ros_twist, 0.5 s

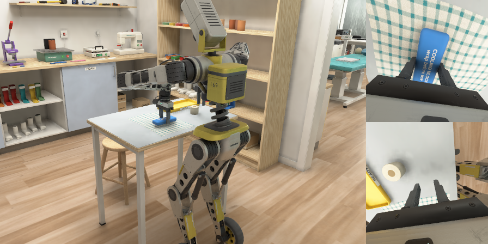R 299 -204 106, 0 0 -100, -100 2 0, 35. L 360 37 27, 0 0 -100, 100 -1 0, 54. Base. Camera -1001 1110 651, 70 -63 -34, -66 -75 3

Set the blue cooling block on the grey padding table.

right_twist: {linear: {x: 0.000, y: 0.000, z: 0.000}, angular: {x: 0.00, y: 0.00, z: 0.00}}
right_gripper: {position: 0.035}
left_twist: {linear: {x: 0.000, y: 0.001, z: -0.019}, angular: {x: 0.00, y: 0.00, z: 0.00}}
left_gripper: {position: 0.075}
cmd_vel: {linear: {x: 0.000, y: 0.000}, angular: {z: 0.000}}
